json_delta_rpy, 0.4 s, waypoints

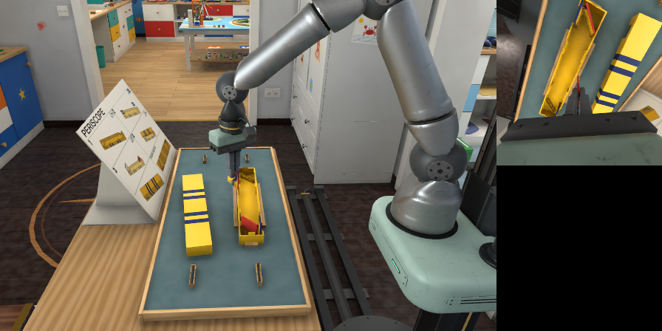R 499 -124 125, 0 0 -100, 87 50 0, 3. Camera 515 708 609, -6 -87 -49, -100 6 1

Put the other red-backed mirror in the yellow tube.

{"arm": {"position": {"x": -43.8, "y": -123.5, "z": -9.7}, "rotation": {"roll": -0.5, "pitch": 0.2, "yaw": 14.3}, "grip": 0.00}}
